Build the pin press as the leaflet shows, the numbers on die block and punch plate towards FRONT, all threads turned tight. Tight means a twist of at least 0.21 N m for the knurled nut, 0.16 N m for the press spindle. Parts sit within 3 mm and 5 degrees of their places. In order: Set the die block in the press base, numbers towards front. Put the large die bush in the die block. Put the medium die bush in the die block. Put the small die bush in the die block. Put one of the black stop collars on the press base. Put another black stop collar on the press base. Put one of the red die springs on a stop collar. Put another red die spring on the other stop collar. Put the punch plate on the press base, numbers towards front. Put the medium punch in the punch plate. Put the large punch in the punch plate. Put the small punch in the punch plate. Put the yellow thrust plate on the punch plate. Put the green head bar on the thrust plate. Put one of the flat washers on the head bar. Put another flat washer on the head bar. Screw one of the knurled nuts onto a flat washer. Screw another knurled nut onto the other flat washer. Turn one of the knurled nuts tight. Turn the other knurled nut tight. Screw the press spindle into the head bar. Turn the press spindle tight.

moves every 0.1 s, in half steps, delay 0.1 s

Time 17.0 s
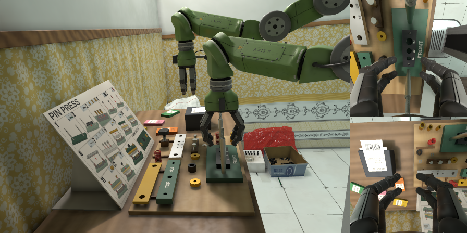C519 R507557506500600500488500401032t518476647i518524647m482524647r482476647e581505486 L526577432499600502599501488049t518533647i518467646m482467647r482533646e588520385

R504500498500498500500t500501500i500499500m500499500r500501500 L472424445
R512506494500486497500 L461448427
R524516488501472493500 L455470415
R540530481502454484500 L454484409
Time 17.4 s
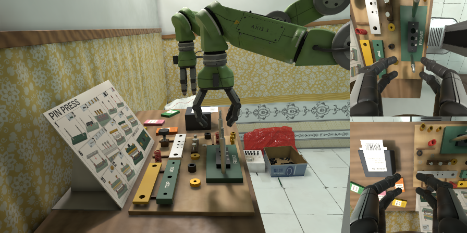C519 R508558505501600500492500400031t518477647i518523647m482523647r482477647e581505485 L520561422500600502599501488050t518533647i518467646m482467646r482533646e587515384

R553540478504438478500 L454488406497500500500
R559544472506430476500 L452488405
R560546471507428478500 L451486406
R562548472512428479500 L452486408497500500500e461502492
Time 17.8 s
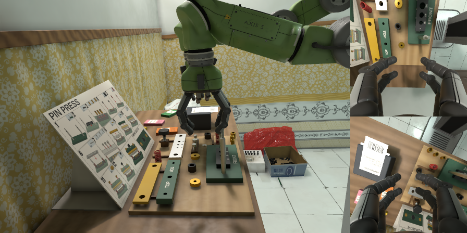C519 R519566501514599506534501406030t518477647i518523647m482523647r482477647e585505483 L510558402500600502599500488050t518533647i518467646m482467646r482533646e582514383

R562546472516426479500 L452486408e455504490
R563546470519428482500 L452488408
R565546472519428485500 L452488408
R565550472521430489500 L454492409
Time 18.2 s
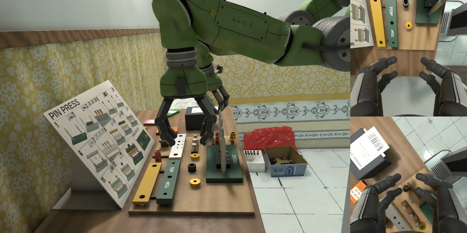C519 R532576495520594527579501438030t518477647i518523647m482523647r482477647e596507479 L499555382501600502599500488050t518533647i518467646m482467646r482533646e573513381

R560548475519436492500 L456500416
R546540483514450495500 L468512440496500502500
R530532490510468497500 L481520465
R514518495506486499500 L494514485
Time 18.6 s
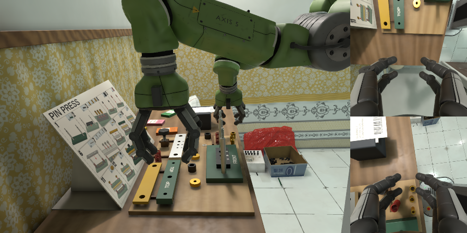C519 R544586491509588547598500481030t518477647i518523647m482523647r482477647e610509480 L490555365501600501599499488050t518533647i518467646m482467646r482533646e563512376

R506506499 L500504497
hold
hold
hold
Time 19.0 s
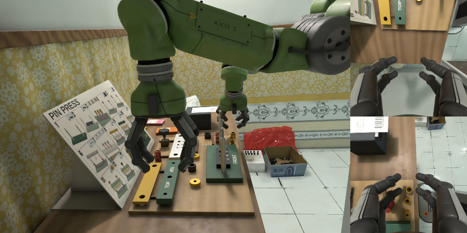C519 R545588490506586550599500488030t518477647i518523647m482523647r482477647e611510481 L489557363500600500599500488050t518533647i518467646m482467646r482533646e563513375

hold
R503514500
R503530500
R503532500
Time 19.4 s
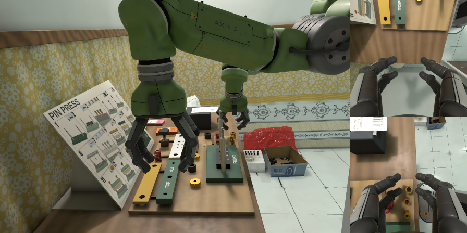C519 R546590490506586550599500487030t518477647i518523647m482523647r482477647e611510481 L489558363500600500599500488050t518533647i518467646m482467646r482533646e563513376

R503526500e496506499
R503516500e497500500
Re500500500
hold
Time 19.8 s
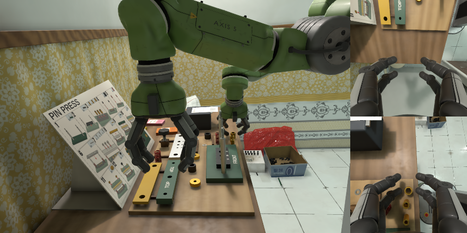C519 R546595490506586550599500487030t518477647i518523647m482523647r482477647e610512480 L489558363500600500599500488050t518533647i518467646m482467646r482533646e563513376

Rt500503500i500497500m500497500r500503500
Rt500505500i500495500m500495500r500505500
Ri500495500m500495500r500505500
Rt500505500i500495500m500495500r500505500
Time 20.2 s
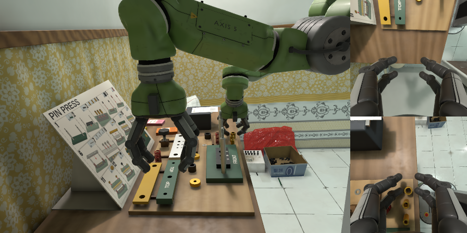C519 R546595490506586550599500487024t518480647i518520647m482520647r482480647e610512480 L489557363500600500599500488050t518533647i518467646m482467646r482533646e563513376

Rt500503499i500495498m500495498r500505498
Rt500510496i500485494m500485494r500515494
Rt500516493i500477489m500477489r500524489
Ri500481491
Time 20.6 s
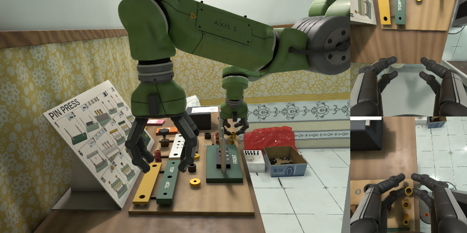C519 R546595490506586550599500487005t518488644i518510643m482515645r482485645e610512480 L489558363500600500599500488050t518533647i518467646m482467646r482533646e563513376

Rt500506498i500491497m500480492r500520492
Rt500492504i500511506m500501502r500499502
Ri500512506
Ri500510504r500499501
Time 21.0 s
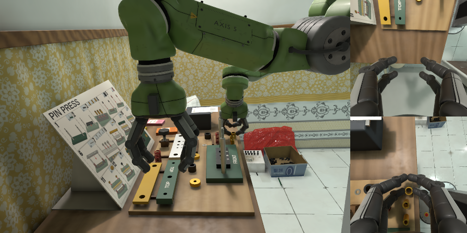C519 R546595490506586550599500487002t518489645i518507644m482516646r482484647e610512480 L489558363500600500599500488050t518533647i518467646m482467646r482533646e563513376

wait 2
Rm500498500
hold
R502500501m500498499r500501499
Rr500502499
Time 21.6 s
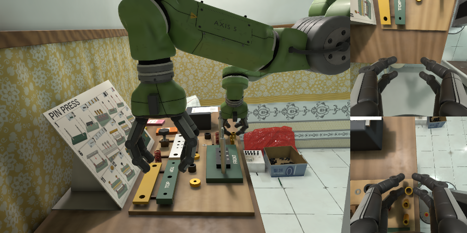C519 R546595490506586550599500487014t518485647i518515646m482516648r482484647e610512480 L489558363500600500599500488050t518533647i518467646m482467646r482533646e563513376

Rm500498499
hold
hold
R502478501
R502452501m500497499r500503499
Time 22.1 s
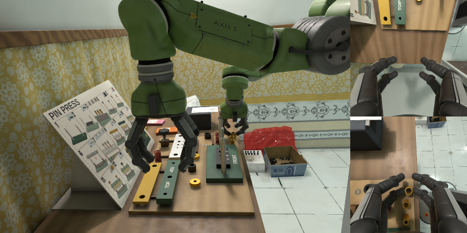C519 R546595490506586550599500487014t518485647i518515646m482516647r482484647e610512480 L489558363500600500599500488050t518533647i518467646m482467646r482533646e563513376

R500424500
R501406496500500500500
R496398482500500503500e509476505
R488402466502500504500e498492503
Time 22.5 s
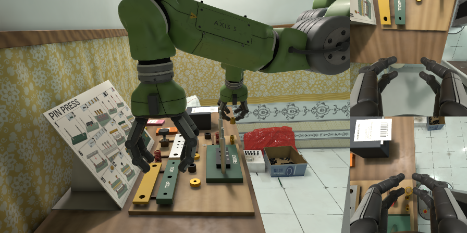C519 R545578489505587549599501488014t518485647i518515646m482516647r482484647e613506481 L489557363500600500599500488050t518533647i518467646m482467646r482533646e563513376

R480418444502500507500e477500497
R473434424503502510500r500504499e460504489 Le500500500
R467446412503502512500
R467454406505500514500
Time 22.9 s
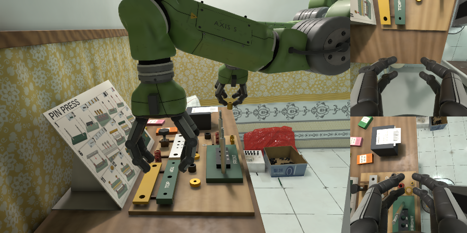C519 R540561476499586551599508488014t518485647i518515646m482516647r482484647e610506481 L489558363500600500599500488050t518533647i518467646m482467646r482533646e563513376

R468460404503500515500
R469468406502502514500m500496498
R472498418501500511500
R477532434500500510500
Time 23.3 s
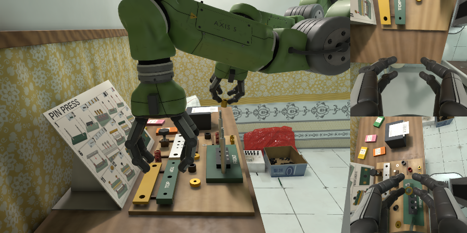C519 R532553456490584553597519488014t518485647i518515646m482516647r482484647e599503473 L489557363500600500599500488050t518533647i518467646m482467646r482533646e563513376

R487570462499500507500
R494596485
R501606498e498544499 Le498498499
R503602502m500496499r500504499
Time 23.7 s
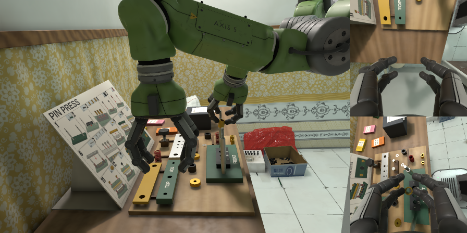C519 R529570448487583555597523488014t518485647i518515646m482516646r482484647e593511467 L489558362500600500599500488050t518533647i518467646m482467646r482533646e563513376

R503582502
R503556502
R503532502
R503514502m500496499
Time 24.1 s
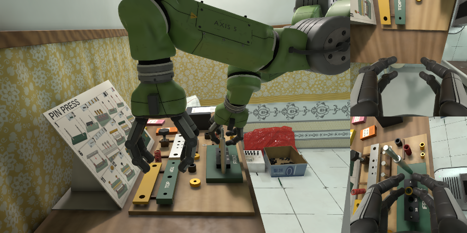C519 R530585448487583554597523488014t518485647i518515646m482516646r482484647e592517466 L489558362500600500599500488050t518533647i518467646m482467646r482533646e563513376

hold
Rr500505499
hold
R502500501
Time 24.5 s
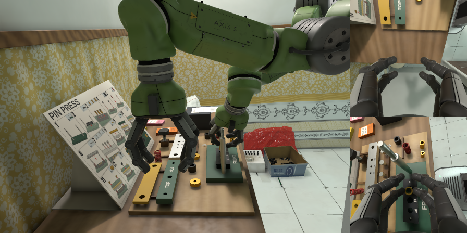C519 R530586448487583554597523488014t518485647i518515646m482516647r482485647e593518467 L489558362500600500599500488050t518533647i518467646m482467646r482533646e563513376

R502500501499500502500
R502504501499500504500m500495499
R503506502499500507500
R503506502r500504498
R503504502
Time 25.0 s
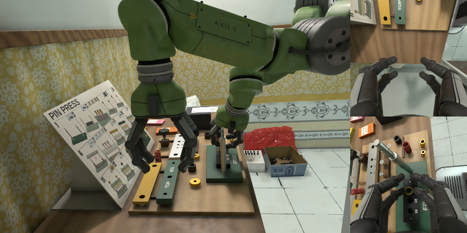C519 R530587448485583553596526488014t518485647i518515646m482516647r482485647e594519467 L489558362500600500599500488050t518533647i518467646m482467646r482533646e563513376

R503502500
R506502499
hold
R504500501
